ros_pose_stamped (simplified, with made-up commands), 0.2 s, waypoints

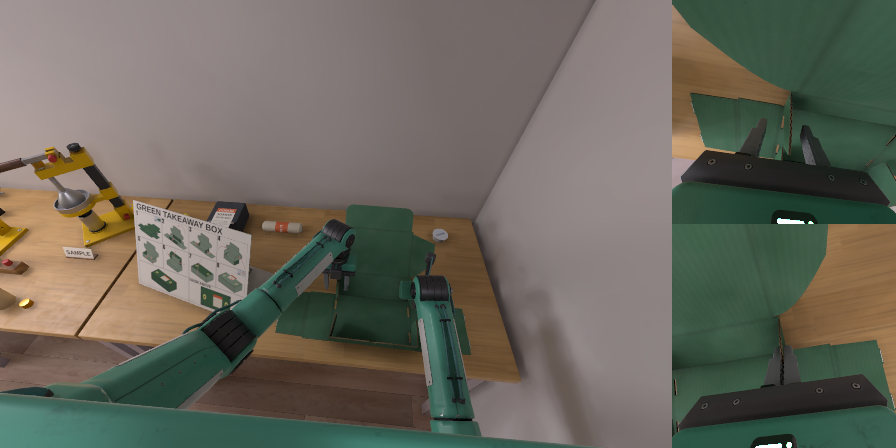R 571 -200 951, 46 -3 -89, -4 -100 1, 2. L 581 38 948, -18 1 -98, -4 -100 -1, 50. Base. Camera 134 5 1732, 67 5 -74, 7 -100 0
right_pose: {position: {x: 0.5715, y: -0.1999, z: 0.9509}, orientation: {x: 0.972, y: -0.020, z: 0.234, w: 0.009}}
right_gripper: {position: 0.0024}
left_pose: {position: {x: 0.5814, y: 0.0378, z: 0.9478}, orientation: {x: -0.996, y: 0.019, z: 0.089, w: 0.005}}
left_gripper: {position: 0.0496}
base: {forward: 0.0000, left: 0.0000, turn_left: 0.000}

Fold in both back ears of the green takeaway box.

right_pose: {position: {x: 0.5715, y: -0.2000, z: 0.9482}, orientation: {x: 0.971, y: -0.019, z: 0.239, w: 0.013}}
right_gripper: {position: 0.0000}
left_pose: {position: {x: 0.5814, y: 0.0385, z: 0.9478}, orientation: {x: -0.996, y: 0.019, z: 0.089, w: 0.005}}
left_gripper: {position: 0.0096}
base: {forward: 0.0000, left: 0.0001, turn_left: 0.000}
